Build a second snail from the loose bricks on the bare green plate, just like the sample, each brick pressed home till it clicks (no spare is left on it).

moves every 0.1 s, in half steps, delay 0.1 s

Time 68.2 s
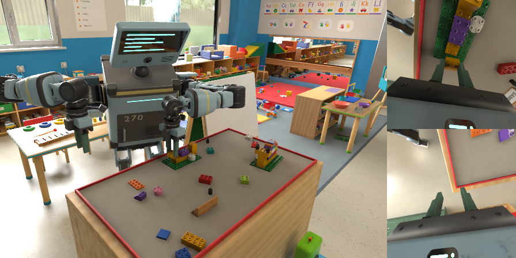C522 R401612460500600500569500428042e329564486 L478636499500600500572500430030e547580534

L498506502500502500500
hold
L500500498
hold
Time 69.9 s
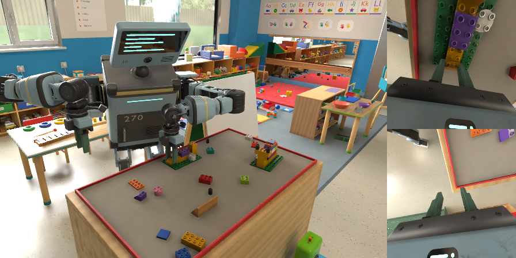C522 R401612460500600500569500428042e329564486 L478644500500600500568500427030e547585534

L500518500
L500524500
L500526500
L500528500
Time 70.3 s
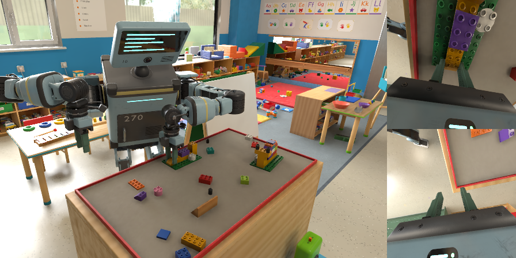C522 R401612460500600500569500428042e329564486 L478645500500600500568500427030e547586534

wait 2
L500514500
L500504500500500500512
L500502500
L500500500
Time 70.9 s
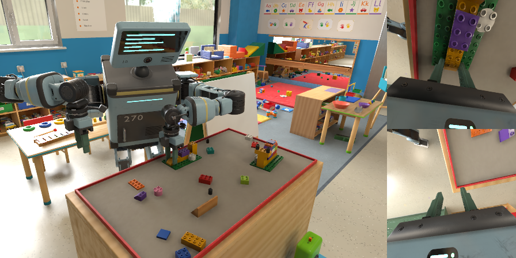C522 R401612460500600500569500428042e329564486 L478645500501600500568499427041e547586534

hold
L502492500500502500512
L508466494500506500500e500474502
L517438483500516500500
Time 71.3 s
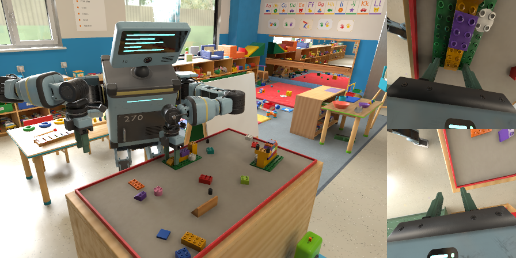C522 R401612460500600500569500428042e329564486 L478644500500600500568500426054e547586534

L540436461500536500500
L561452444500554500500
L572470433500564500500
L576482431500568498500
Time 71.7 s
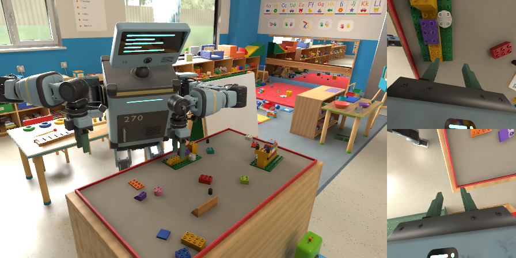C522 R401612460500600500569500428042e329565486 L488632490500600500542500409054e550580536

L576494429500570498500e502500502
L576504429500570500500e500502500
L572514431500568500500
L566526440498562498500
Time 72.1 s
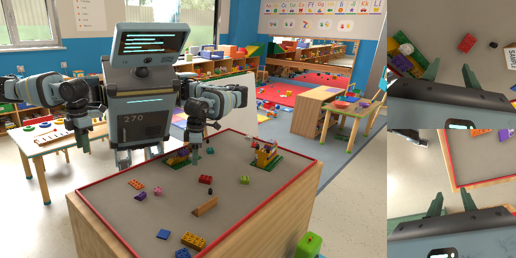C522 R401612460500600500569500428042e329565486 L504631475500600501492501400054e551581537

L547536457498544498500
L525538476500524500500
L509524489500512500500
hold
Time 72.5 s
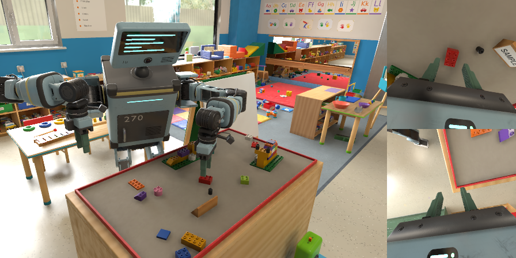C522 R402612460500600500569500428042e329565486 L513638467500600501465501406054e549585535

L500502498498500498500
hold
L498500500
L500502502
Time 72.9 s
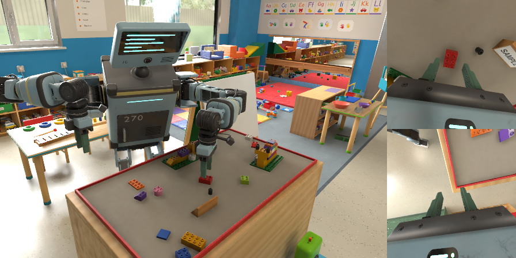C522 R401612460500600500569500428042e329565486 L513638467500600500464500407054e549586535

L502518504
L504534504
L504540502
L502534502
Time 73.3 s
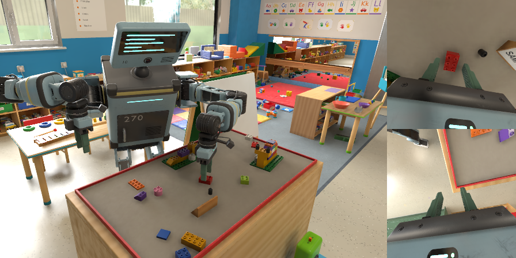C522 R402612460500600500569500428042e329565486 L514643467500600500464500407054e550587536

L500520502
L500506500
hold
L500500500500500500460
L500500500500498500460
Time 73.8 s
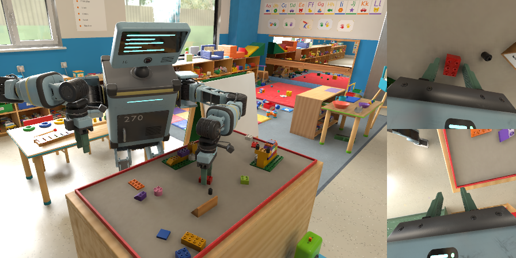C522 R401612460500600500569500428042e329565486 L514647468500600500464500407054e550590536

L500500500500498500460
L500500500500500500460
hold
hold
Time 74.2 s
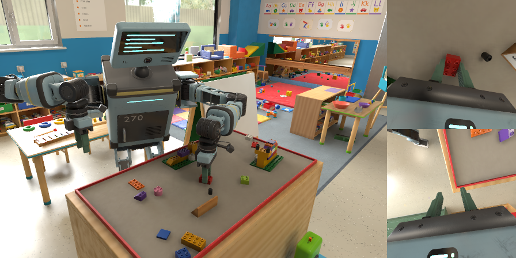C522 R401612460500600500569500428042e329565486 L514647468500600500465500406030e550590536

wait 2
L489470513500490500500e504478504
L476444528500476502500e511464511
L459440547500458502500
L444454566502444500500
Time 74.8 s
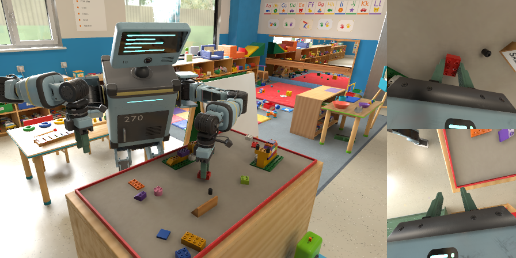C522 R402612460500600500569500428042e329565486 L511641470500600500473500404030e551586537

L435464574502436500500
L433472576500432502500
L431478578500430502500e502478506
L431484580502430502500e498478500
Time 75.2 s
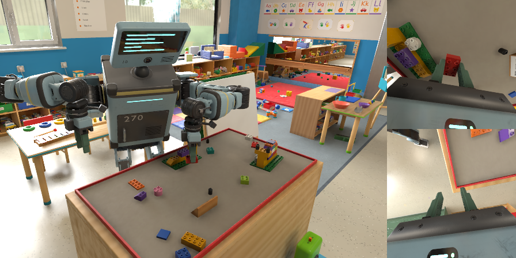C522 R401612460500600500569500428042e329564486 L498632485500600499518499402030e554582540

L433490576502434502500e490482493
L440500570502440502500e489492491
L461506543502462502500e492494493
L483524519502484500500
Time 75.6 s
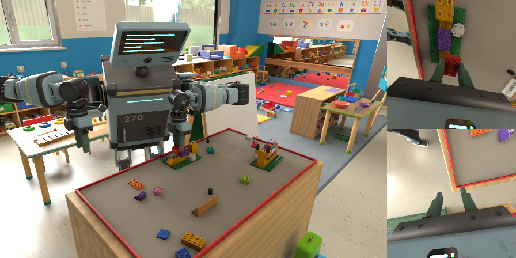C522 R401612460500600500569500428042e329564487 L484629502500600499562499422030e552578539

L496516502
L500508500
hold
hold
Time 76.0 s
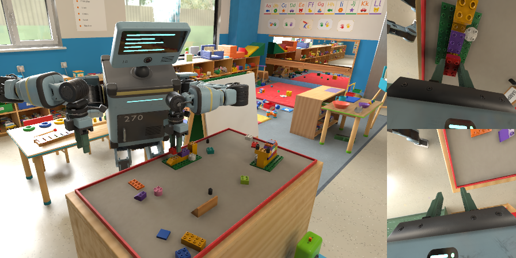C522 R402612460500600500569500428042e329564486 L482633504500600500568500427030e552579538

L500500500
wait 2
L500502500500498500500
L500508500
L498516500
L500522500
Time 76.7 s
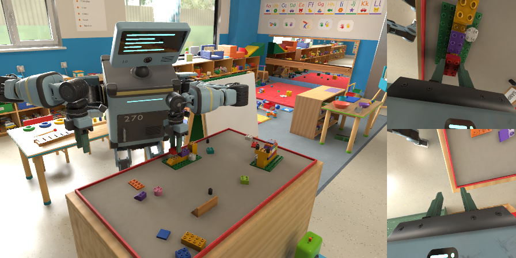C522 R401612460500600500569500428042e329564486 L482634504500600500568500427030e552579538

L502522502
L502518502
L502510502
L500506500
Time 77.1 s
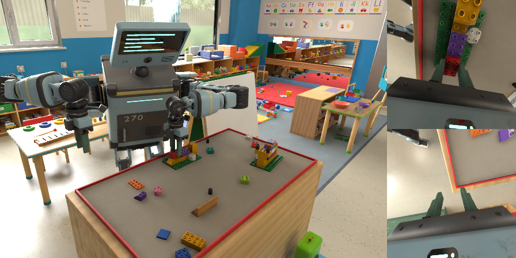C522 R402612460500600500569500428042e329564486 L482638504500600500568500427030e552582538

L500506500
L500508500
L500512500
L500518500
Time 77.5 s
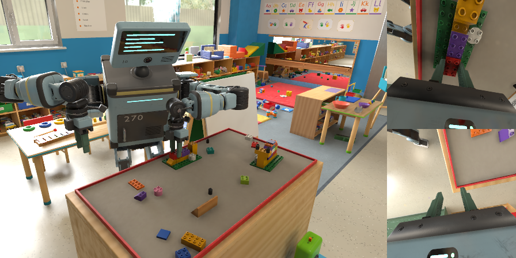C522 R401612460500600500569500428042e329564486 L483639504500600500568500427030e552583538

L500524500
L500528500
L500528500
hold
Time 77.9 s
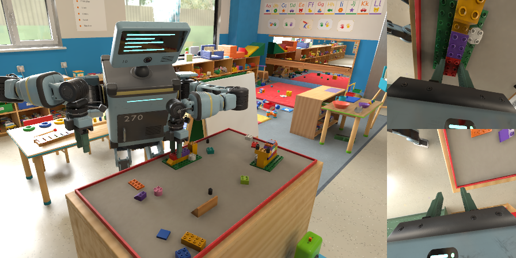C522 R401612460500600500569500428042e329564486 L483640504500600500568499427030e552583538

hold
L500514500
L500504500500500500512
L500502500
L500500500
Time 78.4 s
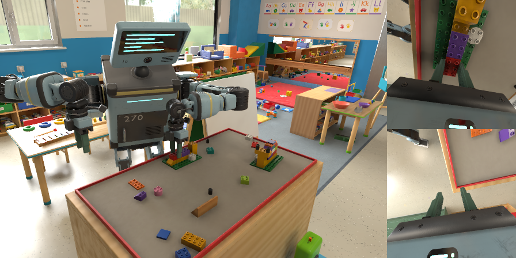C522 R401612460500600500569500428042e329564486 L483640504500600499568499427034e552584538

hold
L502494502500500500512
L516468507
L535444516e526462532
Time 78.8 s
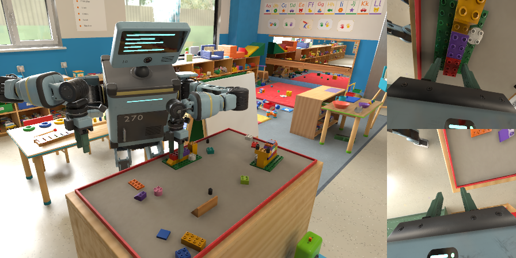C522 R401612460500600500569500428042e329564486 L483640505500600499568499427055e552583538

L562446532500498500500e548468559
L585464547e561486582
L595478552500498500500
L596484554500496500500
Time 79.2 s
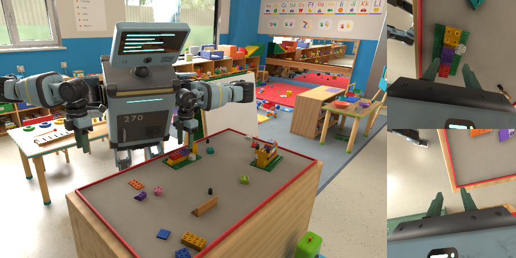C522 R401612460500600500569500428042e329564487 L495630511500600499569499428054e562578551

L596490556502496500500
L596490556
L594494558502498500500
L594496560502496498500
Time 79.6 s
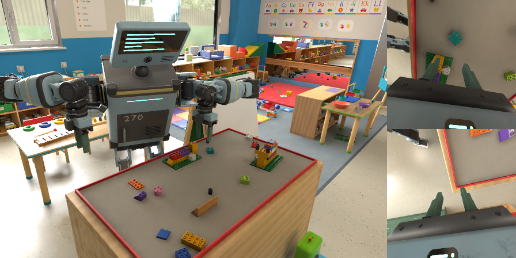C522 R401612460500600500569500428042e329564487 L516627523500600499571500429054e573580575

L594498562500496498500
L592500562
L590502564500498500500
L590504564502496500500
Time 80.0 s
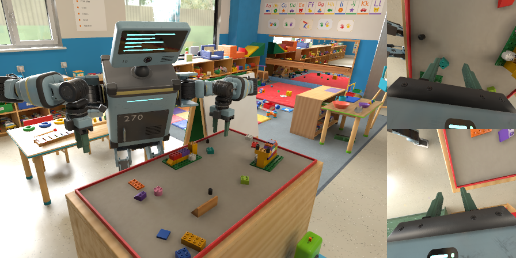C522 R402612460500600500569500428042e329564486 L536626536500600499572499431054e577584602

L590508566
L588510567500498498500e474518600
L586512569500496498500e470520592
L585516571e465518582
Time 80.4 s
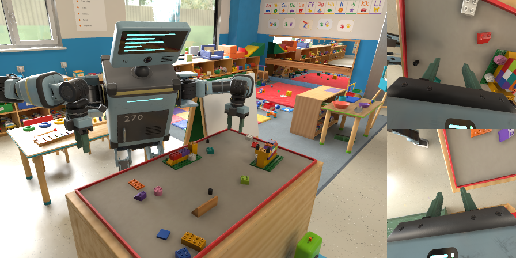C522 R402612460500600500569500428042e329565486 L556628551500600500574500432054e572587625

L580524569500498500500e465514574
L574532563500498500500e468512560
L555536547e475508542
L532538530502498498500e484504527
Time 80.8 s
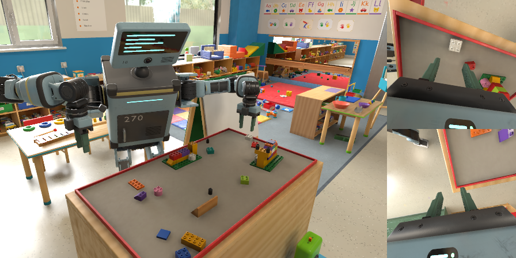C522 R401612460500600500569500428042e329565486 L573633566499600499575500434054e564591642

L513524513
hold
hold
hold
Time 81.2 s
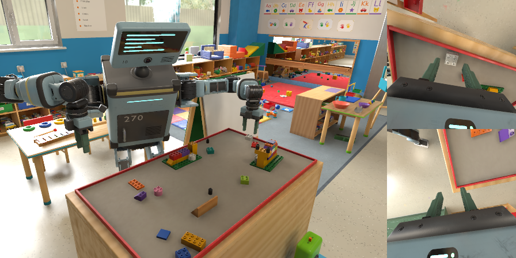C522 R401612460500600500569500428042e329565486 L577638570500600500575500434054e562591645

L500500500
L502510502
L502528504500498500500
L502538504
L500536502
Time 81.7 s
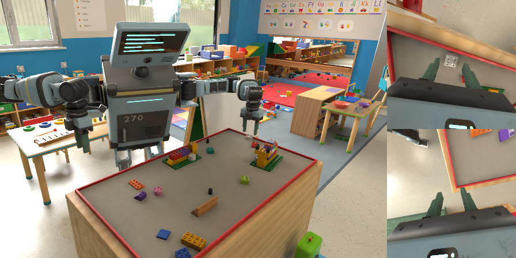C522 R401612460500600500569500428042e329565486 L578641570500600500576500435054e562591645

L500526500
L500512500
hold
hold
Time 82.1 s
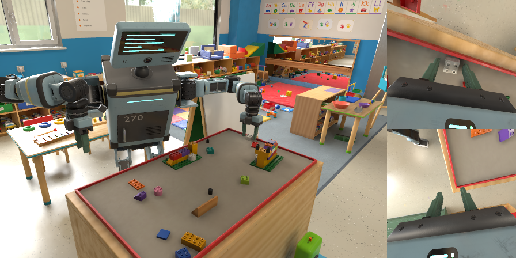C522 R402612460500600500569500428042e329565486 L578646570500600500576500435054e561591646

L500500500500498500460
L500500500500498500460
L500500500500500500460
L500500500500502500468
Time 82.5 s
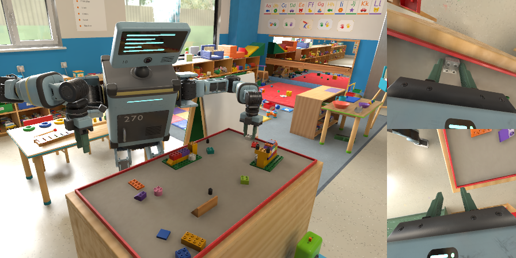C522 R401612460500600500569500428042e329565486 L578646570500600500577500436032e561591646

hold
hold
hold
hold
L485474485
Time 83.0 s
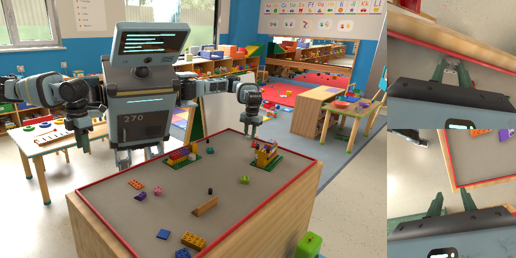C522 R401612460500600500569500428042e329565486 L578646570500600500576500435030e561591646

L466450468
L447448449500502500500
L432458436
L424466431500504502500
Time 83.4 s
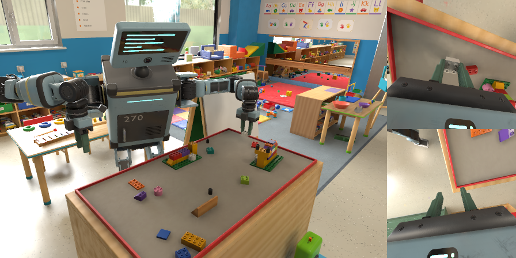C522 R401612460500600500569500428042e329565486 L569637562501600500576500435030e565590641

L420470431
L418474433500504502500
L418478433
Re500502500 L416482435500504500500e524482398
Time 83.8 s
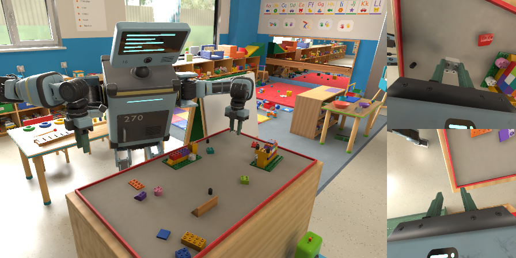C522 R402612460500600500569500428042e329565486 L552631547500600500574500433030e573587623

L414482437
L414482437498502500500
L410486440498504502500
L408488442
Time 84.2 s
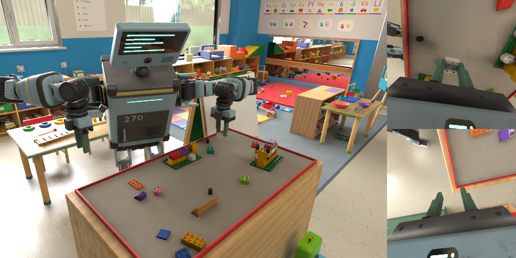C522 R401612460500600500569500428042e329565486 L533627534501600500573500431030e577583599

L408490444500504502500e481476385
L408494446e471472388
L406496446500502500500
L405500450500504500500
